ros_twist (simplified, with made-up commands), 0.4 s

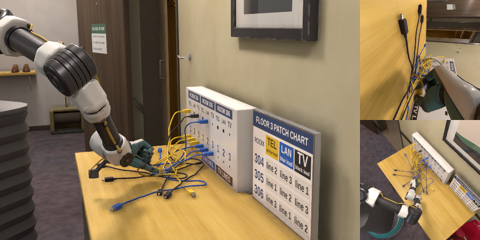R 311 -471 49, 55 -58 -60, 77 64 9, 0, tips 14 35 124, 18 56 125, 6 43 71, -10 40 63, -21 39 57. Base. Camera -933 -1306 496, 84 50 -19, 51 -86 -2

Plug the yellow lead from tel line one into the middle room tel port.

twist: {linear: {x: 0.008, y: 0.001, z: 0.016}, angular: {x: 0.00, y: 0.00, z: 0.00}}
gripper: {position: 0.001}
thumb: {thumb_x: 0.001, thumb_y: 0.002, thumb_z: 0.000}
index: {index_x: -0.001, index_y: -0.001, index_z: -0.001}
middle: {middle_x: 0.000, middle_y: 0.000, middle_z: -0.010}
ring: {ring_x: 0.000, ring_y: -0.001, ring_z: -0.010}
little: {little_x: -0.003, little_y: 0.003, little_z: -0.006}
cmd_vel: {linear: {x: 0.000, y: 0.000}, angular: {z: 0.000}}
